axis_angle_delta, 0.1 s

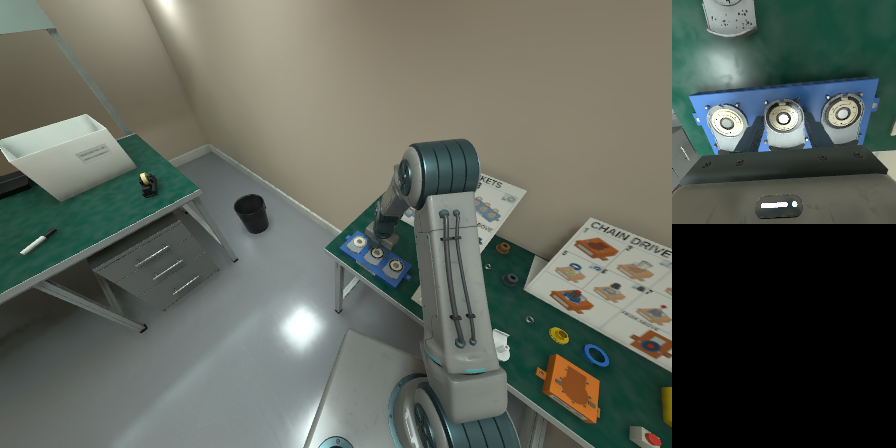R 500 219 41, 0 0 -100, -31 -95 0, 58. Base. Camera -5 180 768, 60 25 -76, 39 -92 0

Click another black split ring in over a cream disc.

position: 0.0 -0.1 0.2; rotation: 0.09 -0.10 0.99 0.1
base: 0.0 0.0 0.0
